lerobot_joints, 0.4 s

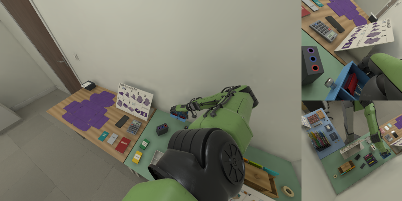R joints -54 77 72 21 61, 259 -603 211, 1 -14 -99, 97 24 -2, 96, tips 16 -25 115, 21 116 117, 4 115 120, -12 115 118. Torso joints 938. Base. Head -49 46. Camera 103 -61 915, 46 -52 -72, -75 -66 0
{"j1.pos": -54.0, "j2.pos": 77.5, "j3.pos": 71.5, "j4.pos": 20.7, "j5.pos": 61.3, "grip.pos": 100, "thumb_x.pos": 16.4, "thumb_y.pos": -25.4, "thumb_z.pos": 115.4, "index_x.pos": 20.9, "index_y.pos": 116.1, "index_z.pos": 117.1, "middle_x.pos": 4.3, "middle_y.pos": 115.3, "middle_z.pos": 120.0, "ring_x.pos": -11.9, "ring_y.pos": 114.7, "ring_z.pos": 117.7, "t1.pos": 938.1, "forward.pos": 0.0, "left.pos": 0.0, "turn_left.pos": 0.0, "pan.pos": -48.8, "tilt.pos": 45.8}

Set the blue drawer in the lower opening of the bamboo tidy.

{"j1.pos": -54.1, "j2.pos": 77.6, "j3.pos": 71.5, "j4.pos": 20.7, "j5.pos": 61.4, "grip.pos": 100, "thumb_x.pos": 11.0, "thumb_y.pos": -21.1, "thumb_z.pos": 116.4, "index_x.pos": 20.9, "index_y.pos": 101.8, "index_z.pos": 122.1, "middle_x.pos": 4.5, "middle_y.pos": 103.6, "middle_z.pos": 122.1, "ring_x.pos": -10.9, "ring_y.pos": 103.1, "ring_z.pos": 121.5, "t1.pos": 937.7, "forward.pos": 0.0, "left.pos": 0.0, "turn_left.pos": -0.1, "pan.pos": -48.7, "tilt.pos": 45.9}
